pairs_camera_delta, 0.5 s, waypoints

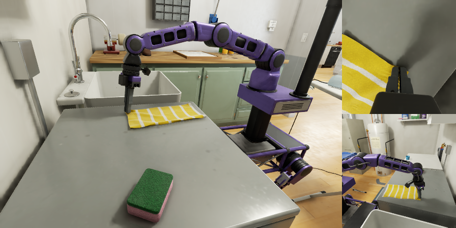R -173 -19 700, -17 93 31, -71 -33 61, 2. Camera 319, 5 -90 -44

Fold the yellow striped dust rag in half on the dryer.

position x=-6 y=-2 z=+7 grip=+22
